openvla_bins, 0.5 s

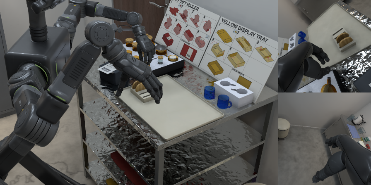R -3 5 1157, 0 85 53, 99 7 -11, 96, tips 15 -12 123, 21 106 124, 4 106 125, -13 107 122, -28 104 102. L 23 -152 1980, -1 84 54, -57 -44 69, 12, tips 15 -33 125, 24 -61 126, 6 -60 125, -10 -40 66, -22 -39 59. Base. Camera 1036, 0 -85 -53

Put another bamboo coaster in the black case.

128 128 128 128 128 128 255 128 128 128 128 128 128 128 128 128 128 128 128 128 128 128 119 182 53 128 133 131 33 128 128 128 128 128 128 128 128 128 128 128 128 128 128 128 128 128 128
